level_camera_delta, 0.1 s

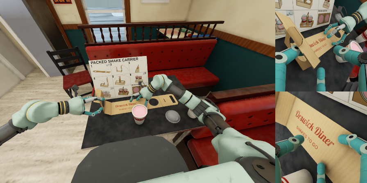R -10 535 421, -63 77 -11, 76 64 13, 76, tips 0 -46 146, 40 22 147, -40 23 146. L -216 418 328, 68 48 55, 60 -80 -4, 55, tips 0 36 146, 30 -18 147, -30 -18 147. Base. Camera 566, 0 71 71, 100 0 0

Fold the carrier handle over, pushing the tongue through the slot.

R500502500500500500503t500501500i501504500m499501501 L503507492512507505502t500501500i501500500m499500500 B500500500
